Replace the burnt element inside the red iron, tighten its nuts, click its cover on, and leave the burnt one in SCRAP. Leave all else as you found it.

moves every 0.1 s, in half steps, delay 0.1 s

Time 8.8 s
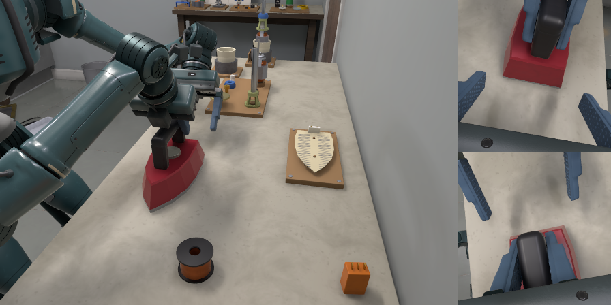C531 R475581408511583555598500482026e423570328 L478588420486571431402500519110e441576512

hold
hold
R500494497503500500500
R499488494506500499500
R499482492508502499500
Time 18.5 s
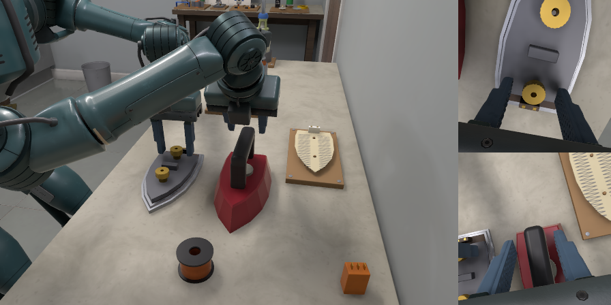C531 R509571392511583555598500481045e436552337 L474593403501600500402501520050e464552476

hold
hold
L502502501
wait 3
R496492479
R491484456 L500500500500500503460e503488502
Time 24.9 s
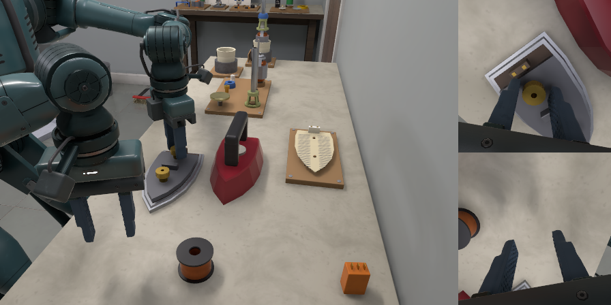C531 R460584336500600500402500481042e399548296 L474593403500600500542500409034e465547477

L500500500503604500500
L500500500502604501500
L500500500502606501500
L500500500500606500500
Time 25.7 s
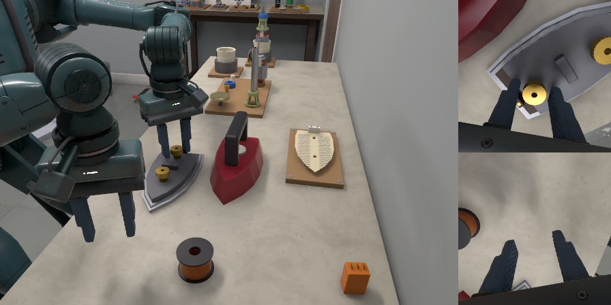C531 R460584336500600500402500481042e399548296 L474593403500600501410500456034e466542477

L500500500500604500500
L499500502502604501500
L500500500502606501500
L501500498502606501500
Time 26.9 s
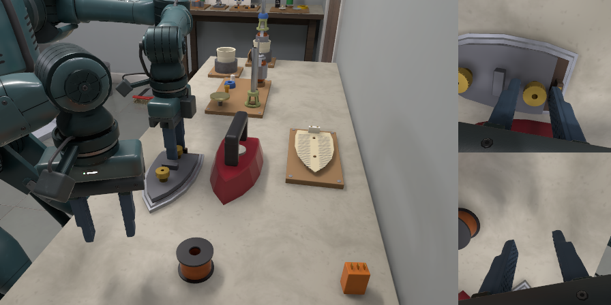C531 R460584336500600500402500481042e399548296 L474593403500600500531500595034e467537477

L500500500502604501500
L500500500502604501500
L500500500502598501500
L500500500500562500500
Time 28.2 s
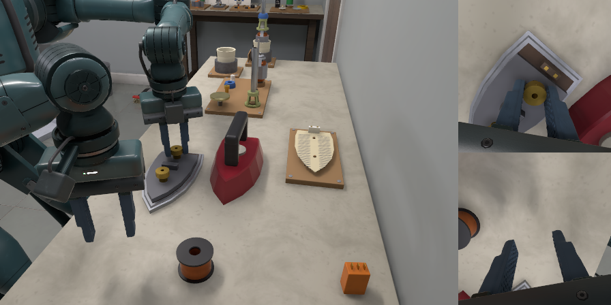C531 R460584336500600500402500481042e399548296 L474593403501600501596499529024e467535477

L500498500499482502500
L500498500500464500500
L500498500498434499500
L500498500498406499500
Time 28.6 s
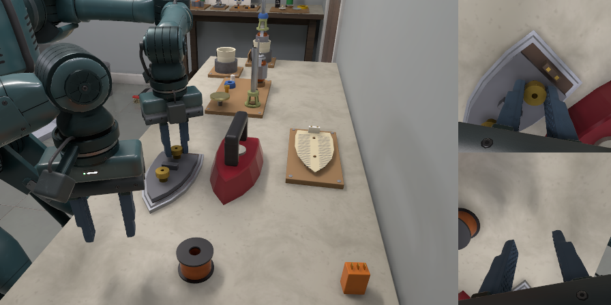C531 R460584336500600500402500481042e399548296 L474593403500600500591500542024e467535477

L500498500498394499500
L500498500497392500500
L500498500497390500500
L500498500497390500500
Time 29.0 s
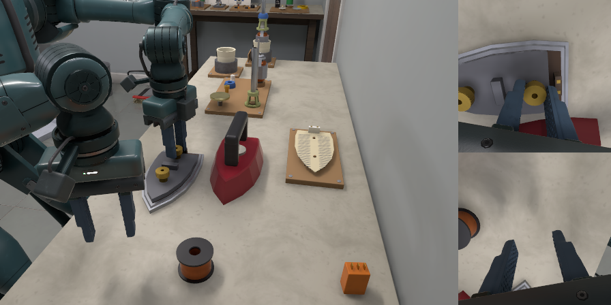C531 R460584336500600500402500481042e399548296 L474593403500600500539500592024e467537477

L500498500498392499500
L500498500498392499500
L500498500498390499500
L500498500497390498500
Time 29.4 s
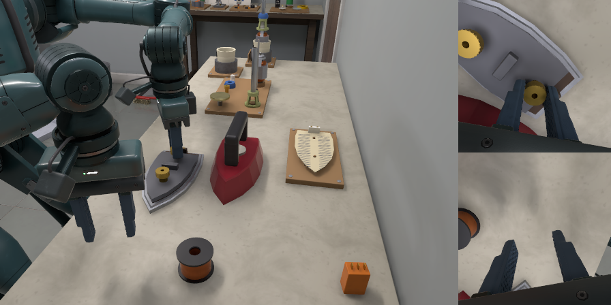C531 R461584336500600500402500481042e399548296 L474593403500600501461499592024e466538477

L500498500497390498500
L500498500496392499500
L500498500497392500500
L500498500498390499500
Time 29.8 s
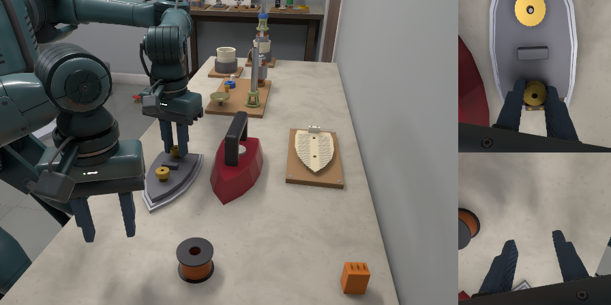C531 R461584336500600500402500481042e399548296 L474593403500600500406499535024e466540477

L500498500498390499500
L500498500498390499500
L500498500498390499500
L500498500498392499500
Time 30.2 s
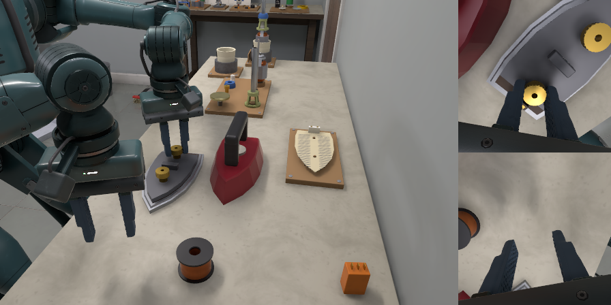C531 R461584336500600500402500481042e399548296 L474593403500600500410500456024e466541477

L500498500498392499500
L500498500498390499500
L500498500497390500500
L500498500497390500500
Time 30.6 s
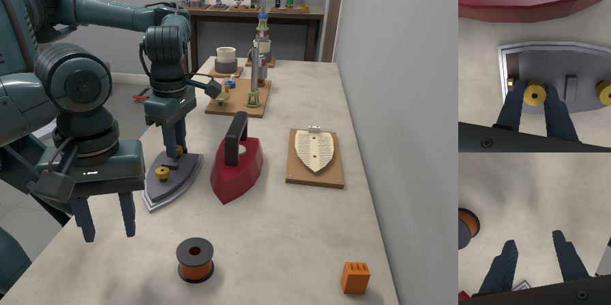C531 R460584336500600500402500481042e399548296 L474593403500600500469500405024e466543477

L500498500497390500500
L500498500498392499500
L500498500498392499500
L500498500496390499500
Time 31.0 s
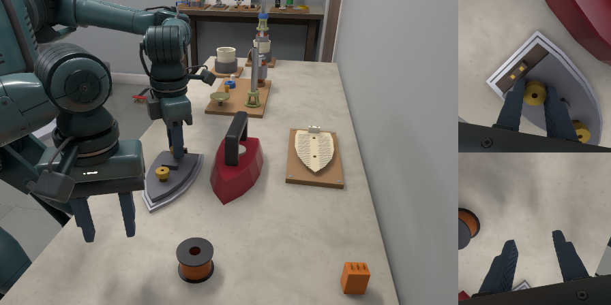C531 R460584336500600500402500481042e399548296 L474593403500600501547501412024e465546477

L501498498496390499500
L501498498498398499500
L501498498498436499500
L500498500498476499500
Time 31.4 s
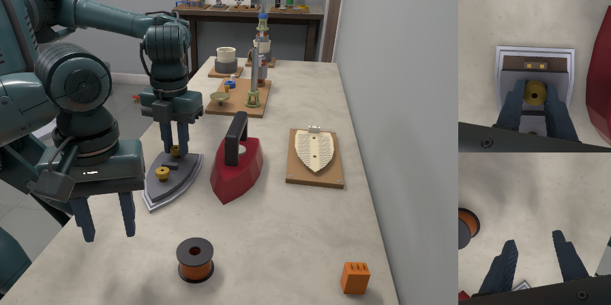C531 R460584336500600500402500481042e399548296 L474593403500600500596500472024e465549476

hold
hold
hold
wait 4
L501496498500500500510
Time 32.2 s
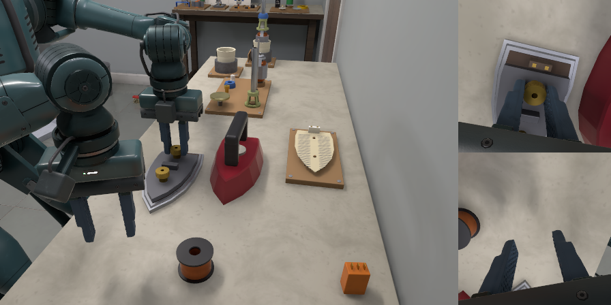C531 R461584336500600500402500481042e399548296 L474593403500600500598500482024e464549476

hold
hold
L499502502
L499502502501526498500
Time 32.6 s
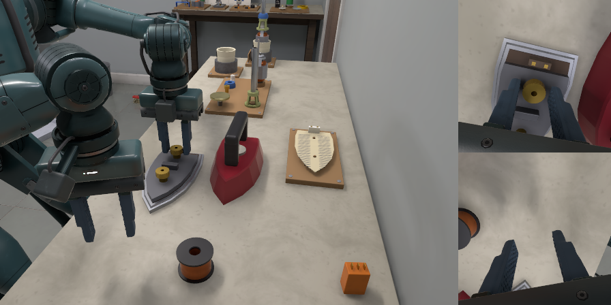C531 R460584336500600500402500481042e399548296 L474592403500600500598500482034e464549476

L500502500501570498500
L500500500500600500500
L500500500502610501500
L500500500503612500500
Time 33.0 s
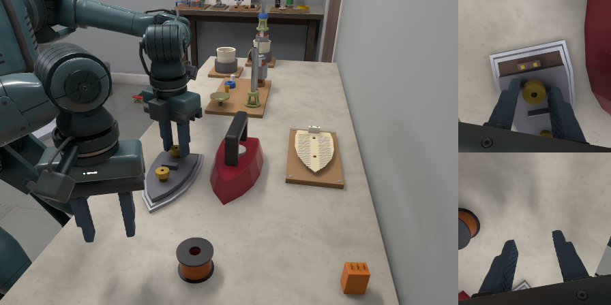C531 R460584336500600500402500481042e399548296 L474593403500600500575500434034e465547477

L500500500501612498500
L499500502500612500500
L500500500502612501500
L500500500503612500500
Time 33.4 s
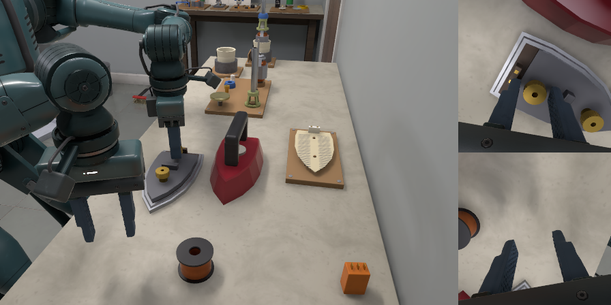C531 R460584336500600500402500481042e399548296 L474593403500600500502500400034e465544477

L500500500503612500500
L500500500502612501500
L500500500500612500500
L500498500500612500500
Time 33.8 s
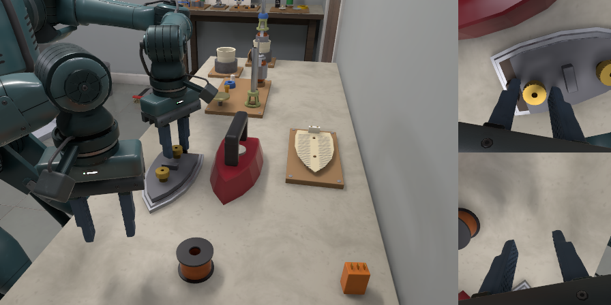C531 R460584336500600500402500481042e399548296 L474593403500600500428500431034e466542477

L500500500503612500500
L500500500503612500500
L500500500500612500500
L500500500500612500500
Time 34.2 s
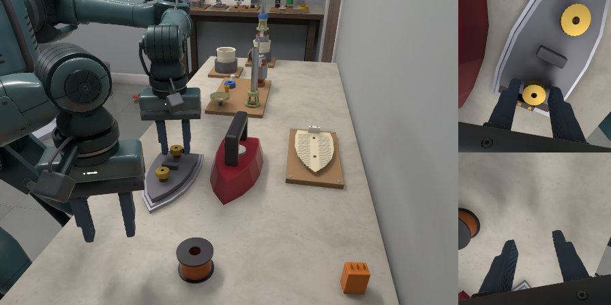C531 R460584336500600500402500481042e399548296 L474593403500600500400500507034e466540477

L500500500503612500500
L500500500503612500500
L500500500502612501500
L500500500502612501500
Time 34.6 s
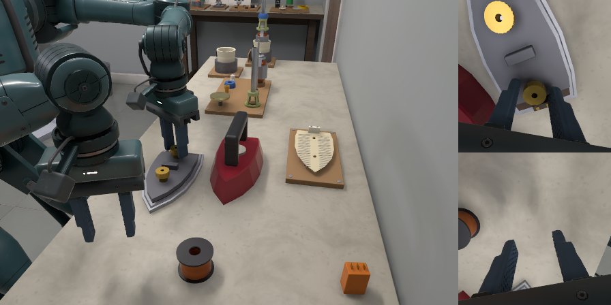C531 R460584336500600500402500481042e399548296 L474593403500600500437500578034e466538477

L500500500502612501500
L500500500503612500500
L500500500501612498500
L500500500500612500500
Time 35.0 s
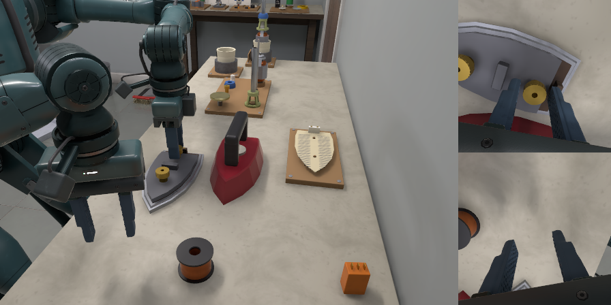C531 R460584336500600500402500481042e399548296 L474593403500600500515500599034e467536477

L500500500502612501500
L500500500503612500500
L500500500503612500500
L500500500502588501500
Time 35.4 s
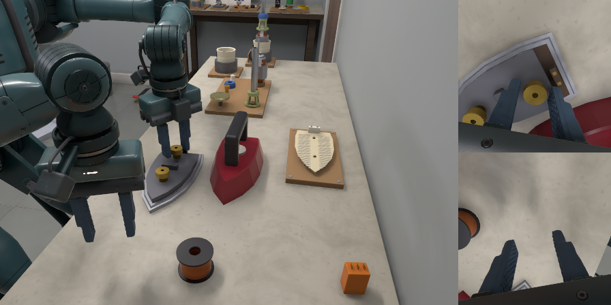C531 R460584336500600500402500481042e399548296 L474593403500600500583500555034e467535477

L500500500500544500500
hold
hold
hold
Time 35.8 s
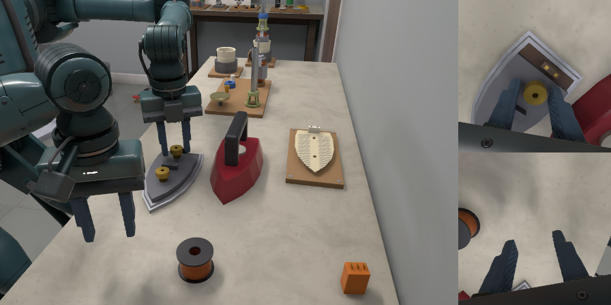C531 R460584336500600500402500481042e399548296 L474593403500600500596500528034e467535477

hold
hold
L500502500
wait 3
L500500500500500500466
hold
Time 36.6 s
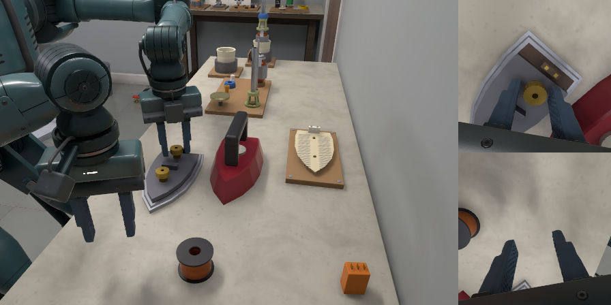C531 R460584336500600500402500481042e399548296 L474593403500600500596500529034e467535477

hold
hold
hold
hold
L500500500500492500500
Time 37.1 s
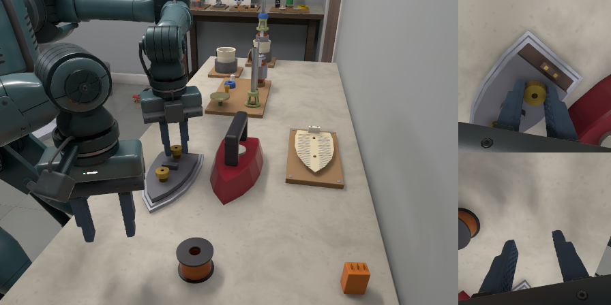C531 R460584336500600500402500481042e399548296 L474593403500600500596500529023e467535477

L500498500500476500500
L500498500500448500500
L500498500499418502500
L500498500497398500500
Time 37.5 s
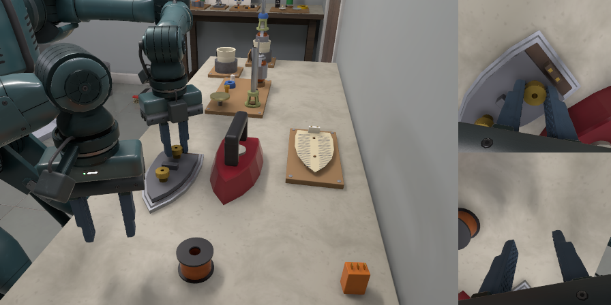C531 R460584336500600500402500481042e399548296 L474593403500600500584500554023e467535477

L500498500498392499500
L500498500498392499500
L500498500497392500500
L500498500497390500500
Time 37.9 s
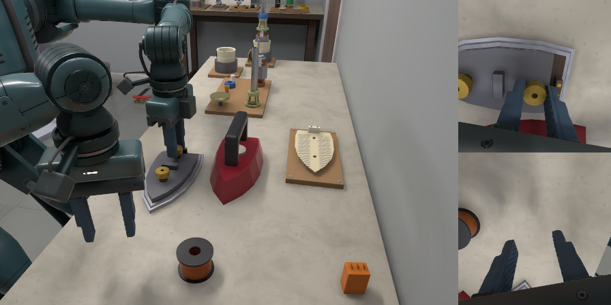C531 R460584336500600500402500481042e399548296 L474593403500600501521499598023e467536477

L500498500497390500500
L500498500498390499500
L500498500498390499500
L500498500498392499500
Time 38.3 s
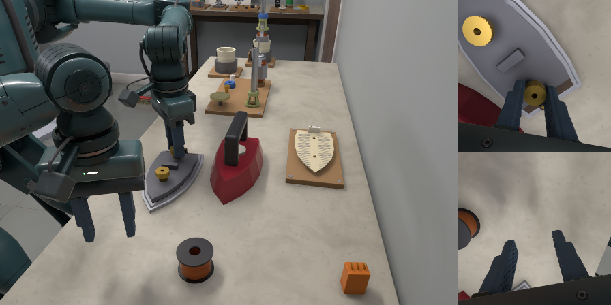C531 R461584336500600500402500481042e399548296 L474593403500600501443499582023e466537477

L500498500497392498500
L500498500497390498500
L500498500497390498500
L500498500498392499500
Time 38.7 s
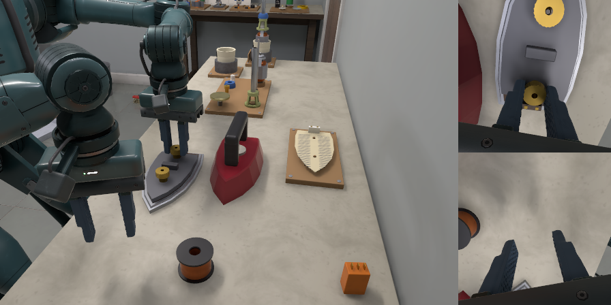C531 R461584336500600500402500481042e399548296 L474593403500600500401499516023e466539477

L500498500498392499500
L500498500498390499500
L500498500498390499500
L500498500498390499500
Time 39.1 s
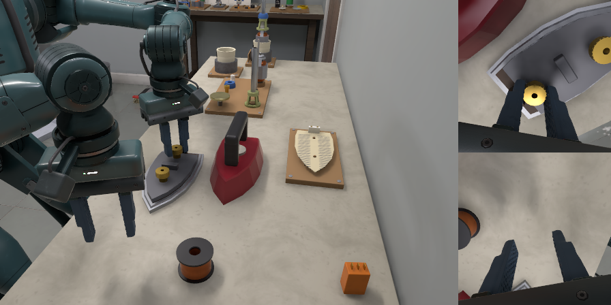C531 R461584336500600500402500481042e399548296 L474593403500600500420500440023e466541477

L500498500498390499500e497518500
L500498500497390500500
L500498500497392500500
L500498500498392499500
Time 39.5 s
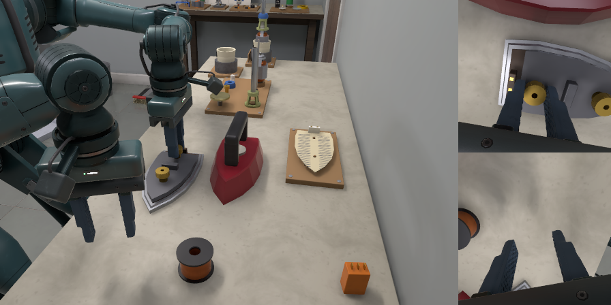C531 R460584336500600500402500481042e399548296 L474593403500600500488500401023e466544477

L500498500498390499500
L500498500497390498500
L501498498496390499500
L501498498496392499500
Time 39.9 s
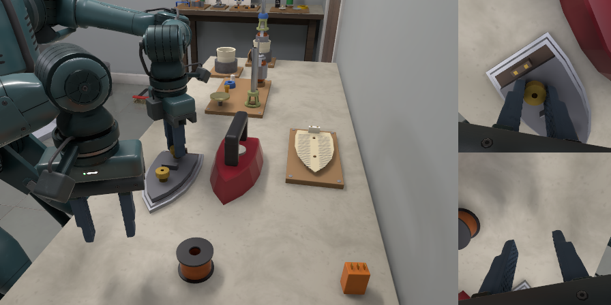C531 R461584336500600500402500481042e399548296 L474593403500600500564500423023e465547476

L501498498498392499500
L501500498498414499500
L501500498498456499500
hold
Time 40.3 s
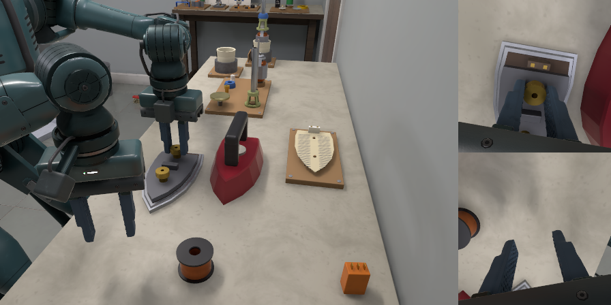C531 R460584336500600500402500481042e400548296 L474593403500600501598500480023e464549476

hold
L500500500498502499511
hold
L500500500
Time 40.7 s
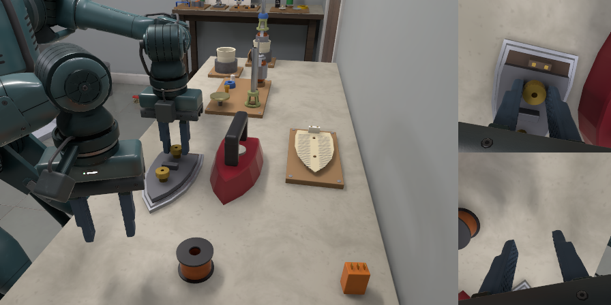C531 R460584336500600500402500481042e400548296 L474593403500600500598500481032e464550476

hold
L500500500500508500500
L500500500500546500500
L500500500503588500500
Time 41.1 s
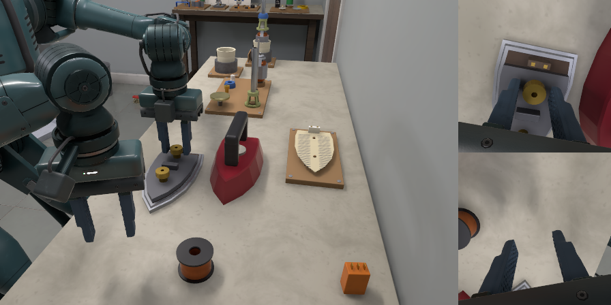C531 R460584336500600500402500481042e399548296 L474593403500600500597500475034e464549476

L500500500503608500500
L500500500502610501500
L499502502502612501500
L500500500501612498500
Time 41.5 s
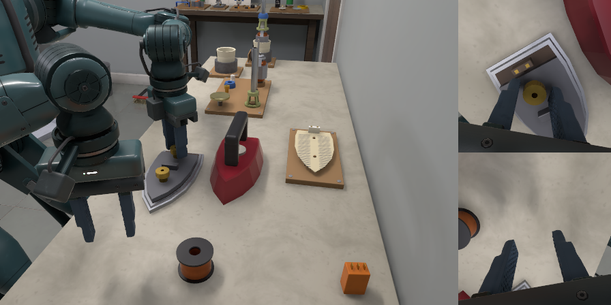C531 R460584336500600500402500481042e399548296 L474593403500600500551500414034e465547476

L500500500501612498500
L500500500502612501500
L500500500502612501500
L500500500500612500500
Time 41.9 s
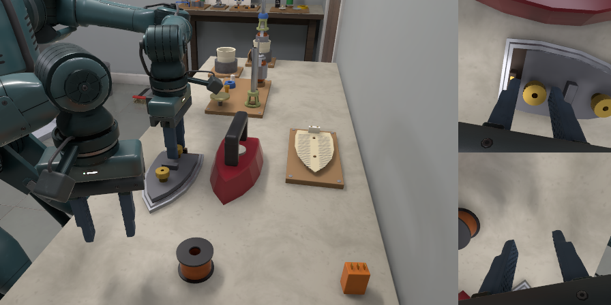C531 R460584336500600500402500481042e399548296 L474593403500600500471500404034e466544477

L500500500500612500500
L500500500503612500500
L500500500503612500500
L500500500502612501500
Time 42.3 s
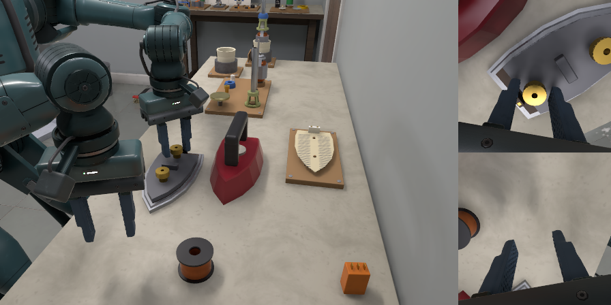C531 R460584336500600500402500481042e400548296 L474593403500600500410500457034e466541477

L500500500502612501500
L500500500501612498500
L500498500501612498500
L500500500502612501500
